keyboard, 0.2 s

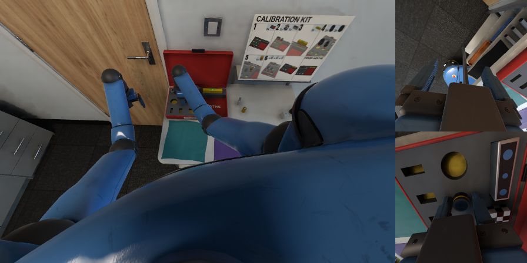R -91 720 540, 0 100 0, 3 0 100, 46. L -362 659 442, 0 100 0, 93 0 38, 94. Base. Head -22 66. Camera 775, 0 91 41, 100 0 0

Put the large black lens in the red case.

R> r5 z14
